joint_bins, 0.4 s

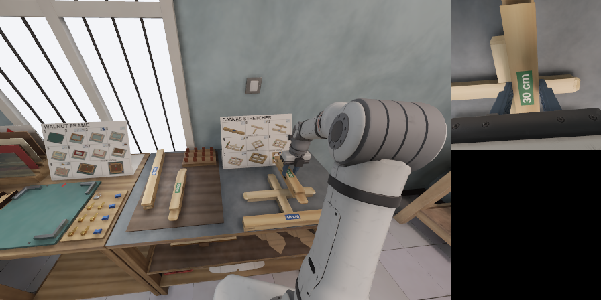R joints 5 21 103 0 57 -21, 562 -41 106, -1 1 -100, 28 -96 -1, 39. Torso joints 412. Base. Camera 10 166 618, 79 15 -60, 18 -98 0

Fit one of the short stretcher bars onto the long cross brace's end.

162 146 99 128 138 95 0 128 128 128 128
